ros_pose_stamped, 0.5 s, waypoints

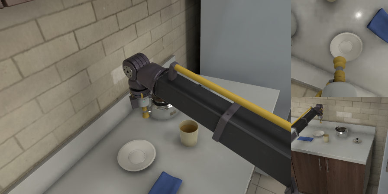R 510 -619 1079, 0 0 -100, -7 100 0, 40. Camera 535 -63 1540, -5 -82 -57, -98 16 -14
pose: {position: {x: 0.5100, y: -0.6186, z: 1.0792}, orientation: {x: 0.033, y: -0.999, z: -0.001, w: 0.002}}
gripper: {position: 0.0400}

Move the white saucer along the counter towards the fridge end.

pose: {position: {x: 0.5729, y: -0.5977, z: 0.9426}, orientation: {x: 0.075, y: -0.997, z: -0.002, w: -0.001}}
